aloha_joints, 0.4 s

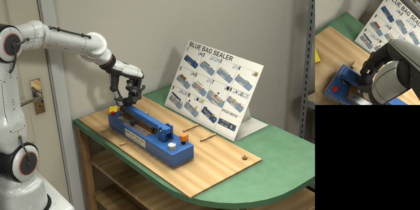R joints -22 -1 116 -34 36 30, 586 181 139, 1 0 -100, 100 1 1, 26, tips 21 40 176, 35 87 178, 9 89 177, -15 61 79, -31 60 73. Torso joints 457. Base. Camera -321 -1293 960, 52 73 -44, 80 -60 -5
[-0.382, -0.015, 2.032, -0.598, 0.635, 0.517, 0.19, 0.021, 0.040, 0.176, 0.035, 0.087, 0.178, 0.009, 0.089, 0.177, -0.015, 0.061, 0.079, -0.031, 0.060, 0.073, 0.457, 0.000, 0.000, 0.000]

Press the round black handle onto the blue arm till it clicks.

[-0.382, -0.020, 2.037, -0.596, 0.637, 0.517, 0.08, 0.026, 0.085, 0.159, 0.031, 0.069, 0.171, 0.008, 0.067, 0.168, -0.015, 0.062, 0.079, -0.030, 0.060, 0.073, 0.457, 0.000, 0.000, 0.000]
